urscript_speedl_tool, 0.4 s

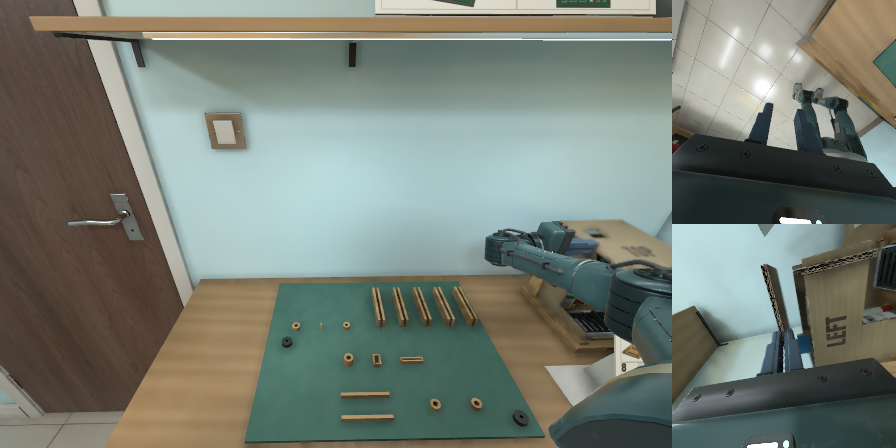R 574 374 547, 100 0 6, 0 100 0, 5. L -433 245 22, 0 100 0, 91 0 41, 31. Base. Head -24 30. Camera 622, 0 50 87, 100 0 0

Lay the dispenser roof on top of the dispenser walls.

speedl(in_tool([0.000, 0.023, 0.000, 0.00, 0.00, 0.00]), a=5) # right
rq_move(243) # right
speedl(in_tool([0.000, 0.000, 0.000, 0.00, 0.00, 0.00]), a=5) # left
rq_move(184) # left
set_base([0.000, 0.000, 0.000])
set_head([0.00, 0.00])
